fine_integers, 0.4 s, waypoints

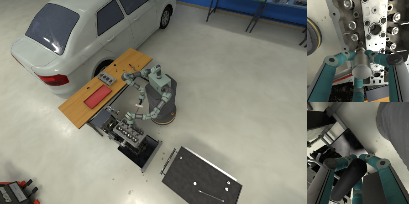R 336 -47 896, 21 -2 -98, -60 79 -15, 5, tips 0 -11 146, 9 5 147, -9 5 147. L 658 194 966, 15 4 -99, 79 60 15, 15, tips 0 24 145, 11 -4 146, -10 -3 145. Base. Camera 685 885 2515, -25 -43 -87, -78 62 -9
33615,-4651,89568,-9553,27832,-1354,481,0,-1051,14621,917,533,14680,-887,482,14661,65847,19394,96611,13445,27024,1599,1456,0,2379,14540,1109,-438,14554,-965,-309,14541,0,0,0

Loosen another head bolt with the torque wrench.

33713,-4600,89410,-9505,27833,-1352,175,0,-784,14563,883,515,14688,-907,22,14555,65962,19499,96464,13459,26998,1633,2579,-100,-1201,12256,-1312,1738,12345,2125,2084,11247,9,4,4
